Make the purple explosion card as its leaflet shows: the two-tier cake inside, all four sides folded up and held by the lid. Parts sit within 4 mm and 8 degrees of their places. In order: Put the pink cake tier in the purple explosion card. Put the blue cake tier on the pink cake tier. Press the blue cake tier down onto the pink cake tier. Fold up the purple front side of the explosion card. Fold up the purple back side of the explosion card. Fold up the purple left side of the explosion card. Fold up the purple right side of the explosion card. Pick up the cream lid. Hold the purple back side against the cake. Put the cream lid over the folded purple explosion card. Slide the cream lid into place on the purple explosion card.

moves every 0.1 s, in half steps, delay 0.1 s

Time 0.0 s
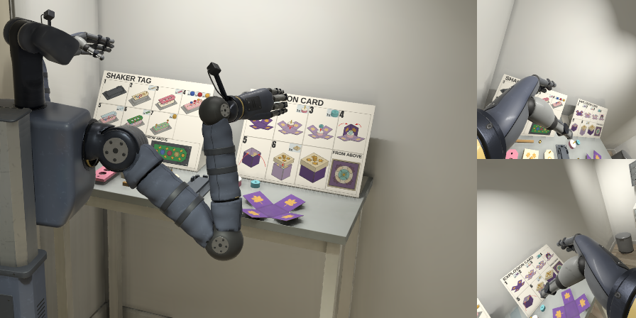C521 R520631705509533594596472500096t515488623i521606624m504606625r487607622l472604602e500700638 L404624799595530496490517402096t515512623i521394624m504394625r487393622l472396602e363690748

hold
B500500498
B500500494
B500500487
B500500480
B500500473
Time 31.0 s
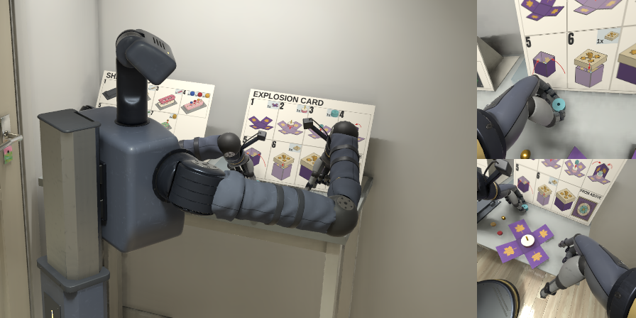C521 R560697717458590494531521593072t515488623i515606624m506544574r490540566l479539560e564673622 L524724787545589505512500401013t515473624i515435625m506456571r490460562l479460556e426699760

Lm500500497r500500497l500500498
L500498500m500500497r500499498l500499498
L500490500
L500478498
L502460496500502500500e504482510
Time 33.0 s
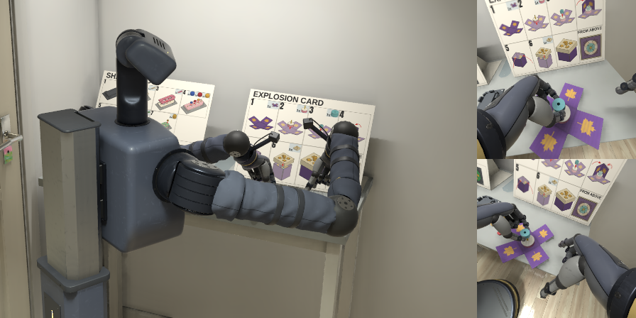C521 R560697717458590494531521593072t515488623i515606624m506544574r490540566l479539560e564673622 L536710742545589494486500401013t515473624i515434625m507456567r490459559l479459553e444699753

hold
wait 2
L500502500498500500500
L498506500496500500500
L498508500
L500510500
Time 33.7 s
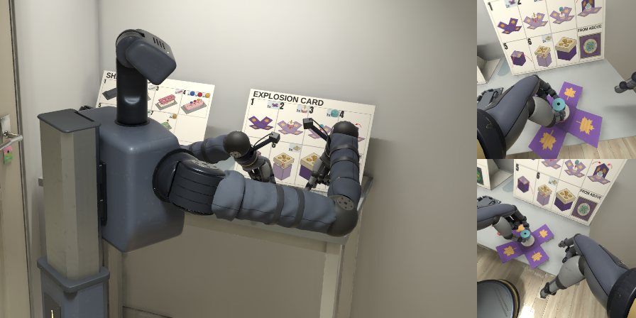C521 R560697717458590494531521593072t515488623i515606624m506544574r490540566l479539560e564673622 L536711742545589492486498401013t515473624i515434625m507456567r490459559l479459553e444700753

L500514500
L500520500
L498524500
L500526500
L500524500e492504500
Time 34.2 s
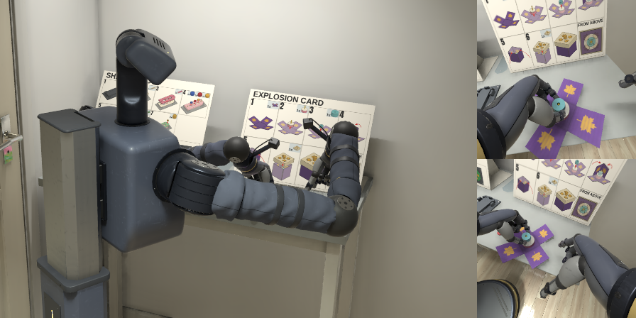C521 R560697717458590494531521593072t515488623i515606624m506544574r490540566l479539560e564673622 L536716742545589492486498401013t515473624i515434625m507456567r490459559l479459553e442702752

L500518500
L500510500t500497499i501503499
Lt500499500i500501500
Lt500501500i500499500
Lt500502500i500498500
Lt500503500i500496500
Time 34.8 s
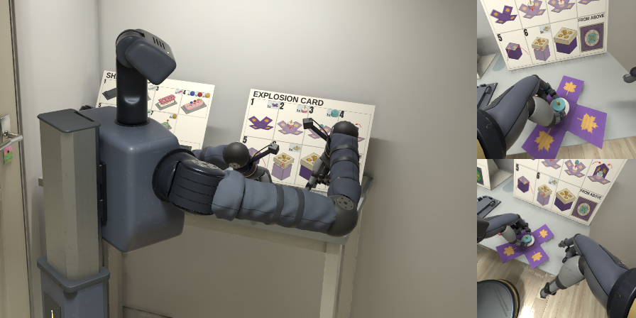C521 R560697717458590494531521593072t515488623i515606624m506544574r490540566l479539560e564673622 L536718742545589492486498401015t515475624i515433625m507456567r490459559l479459553e441702752

Lt500504500i499495500
Lt500505500i499493500m500500503r500500502l500501502
Li499493500m500500505l500501504
Lm500500506l500501504
Li500499500r500500502l500501504
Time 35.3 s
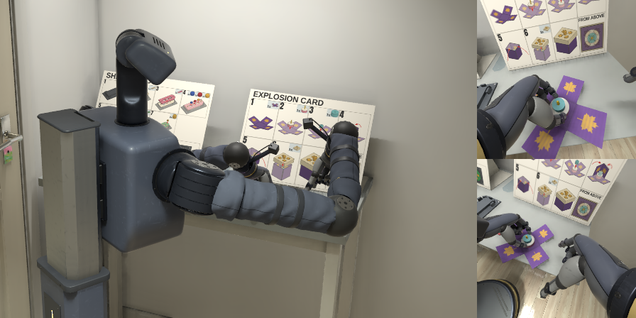C521 R560697717458590494531521593072t515488623i515606624m506544574r490540566l479539560e564673622 L536719742545589492486498401025t515480624i514424625m506457571r491459561l479460556e441702752

Li500501500m500500502l500500502
Li501502500m500500501r500500502
Lr499500502
Ll501500501
Lr500500502
Lt500505500i500495500
R498502504 L500496500t500514500i500486500
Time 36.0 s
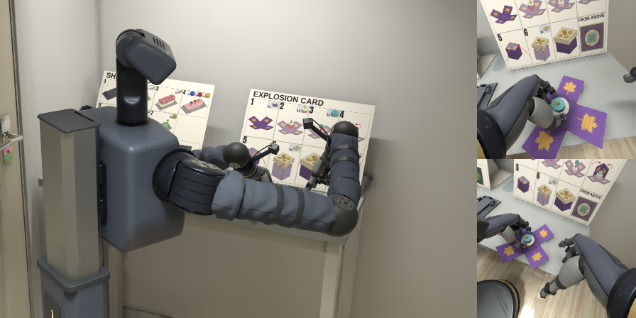C521 R560697717458590494531521593072t515488623i515606624m506544574r490540566l479539560e564673622 L536719742545589492486498401026t515482624i515424625m506457574r490460565l479461560e441702752

R499506510 L500490500t500521500i500479500
R497510518 L498482500t501522500i500479500
R495512524 L496478498500502500500t500517499i500486499
R493514528 L494474498502502500500t500510498i500492498
R494516532 L492472498504502502500
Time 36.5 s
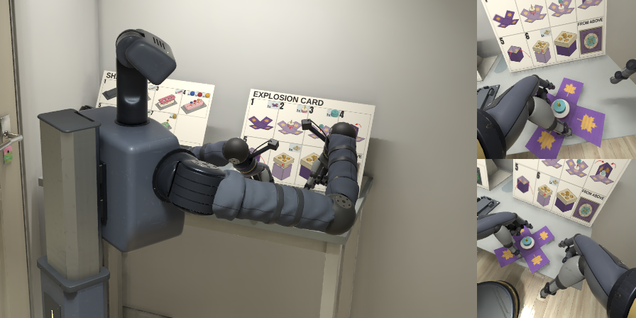C521 R559700722458590494531521593072t515488623i515606624m506544574r490540566l479539560e563674626 L535714742545589492485499401067t515510624i515399625m506457574r490460566l479461560e442701753

R492518536502498500500 L482474495506504502500
R492520538 L472480491510508501500t500501500
R492520540 L461486490514510501500
R492520540 L457490490516510501500e471490519
R492520540 L455494488516510501500
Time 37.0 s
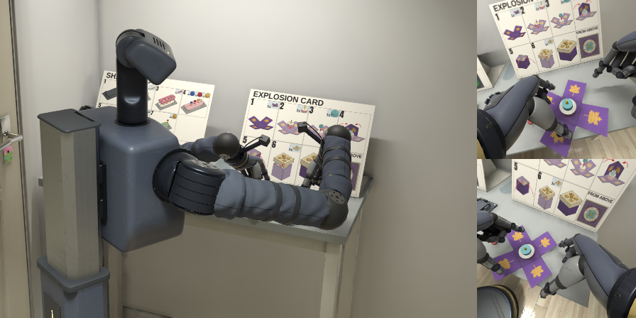C521 R557705733457590494530521593072t515488623i515606624m506544574r490540566l479539560e559675636 L527709740543590498478509403070t515512623i515399625m506457574r490460566l479461560e438699756

R492520538 L455496488516512501500
R494520536 L461502488514510501500
R494518534 L470508492510508501500
R494516530 L480512495508506502500
R495512524 L486512497506504502500
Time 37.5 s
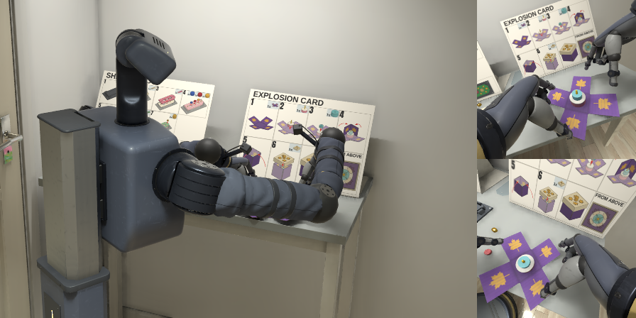C521 R556710742457590494530521593072t515488623i515606624m506544574r490540566l479539560e555676645 L518710738543590506470520407069t515512623i515399625m506457574r490460566l479461560e430699759

R497510518 L492512496
R499506514 L496512498
R498504508
hold
hold
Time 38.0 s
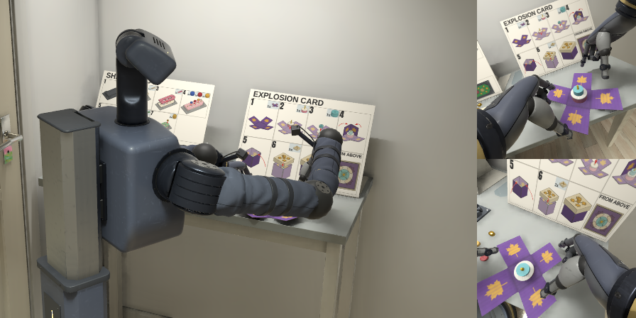C521 R555712745458590494530520593072t515488623i515606624m506544574r490540566l479539560e553676648 L517712737542590506469521407069t515512623i515399625m506457574r490460566l479461560e428699759

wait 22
R500502500 L500502500
R500516498 L500518500
R500534496 L500534500
R500540496500502500500 L500540502
R498536498 L502536502502502500500e488504499
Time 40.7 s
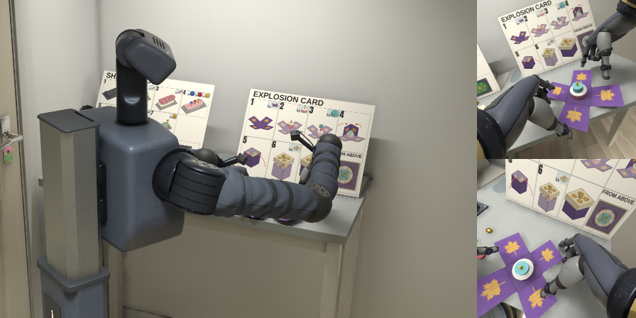C521 R555718745458590494531521593072t515488623i515606624m506544574r490540566l479539560e553679647 L517718738542590506469521407069t515512623i515399625m506457574r490460566l479461560e426701758

R498526498 L502526502
R498516498 L502516502500500500500
R494508496 L506508504
R490502493 L510500507
R490492493e509494490 L510492507
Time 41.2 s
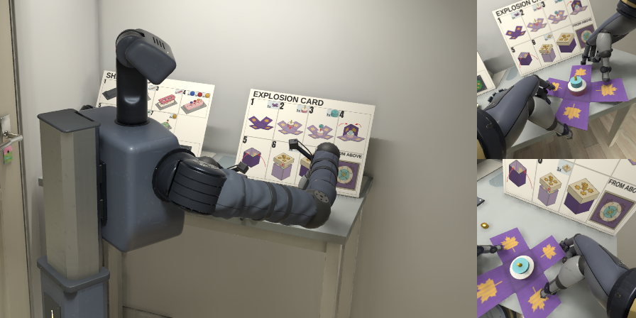C521 R554722744458590494531520593072t515488623i515606624m506544574r490540566l479539560e552681646 L518722739542591506469521407070t515512623i515399625m506457574r490460566l479461560e426702758

R490484493 L508486506
R490480491500500502500 L508480508498500498500
R487480489502500504500 L510476509496500494500
R485478489506500508500i501497501 L515476513494502492500t501498501
R481480485508502510500 L517480515494502492500
